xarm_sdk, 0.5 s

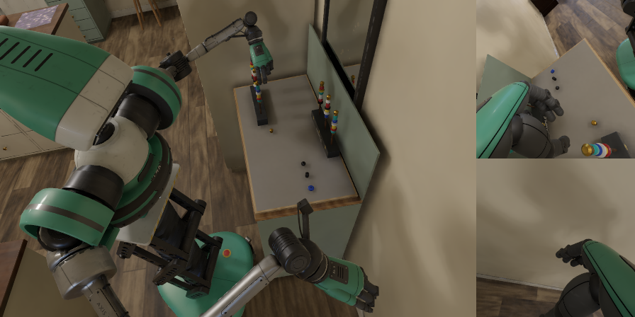R 578 -173 1158, 0 0 -100, 100 0 0, 96, tips 15 -12 123, 21 106 124, 4 106 125, -13 107 122, -28 104 102. L 255 605 1085, 4 5 -100, -44 90 3, 29, tips 15 -25 124, 24 -69 126, 6 -68 125, -10 -41 66, -21 -39 59. Base. Camera 505 -377 1865, -25 57 -78, 96 22 -14
right.set_servo_cartesian([578.1, -172.9, 1158.3, -179.9, 0.0, 90.0])
right.set_gripper_position(850)
right.move_thumb(15.0, -12.0, 123.1)
right.move_index(21.1, 105.6, 124.2)
right.move_middle(4.0, 106.3, 125.3)
right.move_ring(-12.5, 106.7, 121.6)
right.move_little(-28.2, 104.4, 102.2)
left.set_servo_cartesian([254.8, 605.0, 1085.3, 178.2, 3.5, -154.0])
left.set_gripper_position(257)
left.move_thumb(15.2, -24.6, 124.3)
left.move_index(24.0, -68.9, 125.5)
left.move_middle(6.0, -68.4, 125.4)
left.move_ring(-9.7, -40.6, 65.6)
left.move_little(-21.1, -38.8, 59.0)
base.move(0.0, 0.0, 0.0)

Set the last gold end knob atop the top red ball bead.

right.set_servo_cartesian([578.1, -172.8, 1158.3, -179.9, 0.0, 90.0])
left.set_servo_cartesian([271.8, 582.1, 1081.2, 178.7, 6.5, -132.9])
left.set_gripper_position(255)
left.move_thumb(15.0, -25.4, 123.9)
left.move_index(24.0, -68.6, 124.8)
left.move_middle(5.7, -69.1, 124.9)
left.move_ring(-9.7, -40.6, 65.8)
left.move_little(-20.8, -39.2, 59.1)
